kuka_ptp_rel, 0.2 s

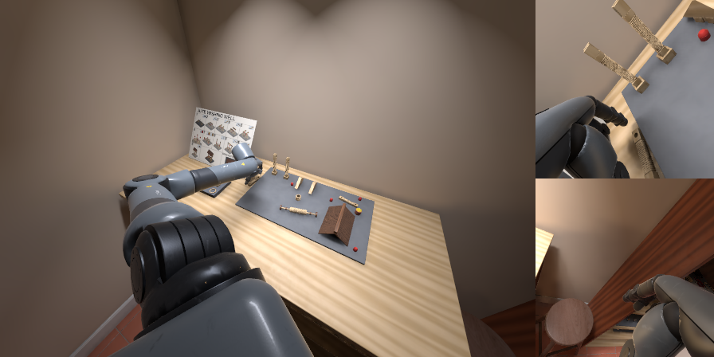R joints 38 75 -10 126 69 -93 48, 540 -275 1139, 0 0 -100, 100 0 0, 96, tips 17 -13 122, 29 106 123, 6 107 125, -18 107 121. L joints -29 69 15 92 43 -48 28, 385 726 840, -13 21 -97, -86 -51 0, 66, tips 17 9 123, 29 -102 125, 6 -43 75, -13 -40 66. Torso joints 633. Base. Head 60 39. Camera 93 74 1399, 39 67 -63, 87 -50 0

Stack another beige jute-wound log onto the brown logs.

R: PTP_REL {A1 -0.24, A2 0.02, A3 0.06, A4 0.11, A5 -0.09, A6 0.12, A7 0.02}
L: PTP_REL {A1 1.36, A2 -0.86, A3 -2.41, A4 -1.48, A5 -1.45, A6 1.53, A7 0.59}
L: GRIP(65.7)
SET_torso({t1 1.1})
